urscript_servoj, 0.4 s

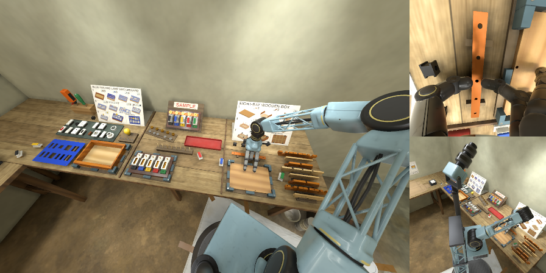R joints 7 56 46 109 -53 48 -135, 580 276 17, -11 -5 -99, -90 -42 13, 15, tips 0 -22 158, 30 120 160, 0 16 160, -30 120 161. Torso joints 540. Base. Head 35 52. Camera 1 247 865, 50 35 -79, 58 -82 0
servoj([0.1142, 0.9790, 0.7965, 1.9051, -0.9239, 0.8375, -2.3538])
rq_move(230)
set_thumb([0.000, -0.022, 0.158])
set_index([0.030, 0.120, 0.160])
set_middle([0.000, 0.016, 0.160])
set_ring([-0.030, 0.120, 0.161])
set_torso([0.540])
set_base([0.000, 0.000, 0.0000])
set_head([0.6156, 0.9086])

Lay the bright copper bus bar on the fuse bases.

servoj([0.1269, 0.9551, 0.8167, 1.9104, -0.9024, 0.8557, -2.3658])
rq_move(254)
set_thumb([0.000, -0.019, 0.157])
set_index([0.030, 0.111, 0.168])
set_middle([0.000, 0.011, 0.157])
set_ring([-0.030, 0.109, 0.169])
set_base([0.000, 0.000, 0.0002])
set_head([0.6129, 0.9086])
